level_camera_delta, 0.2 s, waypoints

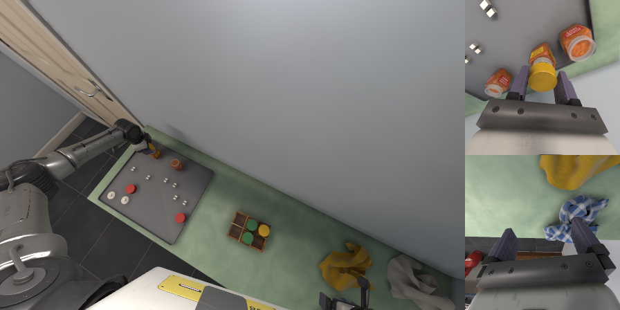R 357 714 -266, 0 100 0, 97 0 -26, 94. L -425 770 342, 0 100 0, -37 0 93, 46. Base. Head 15 69. Camera 883, 0 93 36, 100 0 0

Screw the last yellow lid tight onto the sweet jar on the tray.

R501499500500500500500 L500520500500500500490 B500500500 E504500
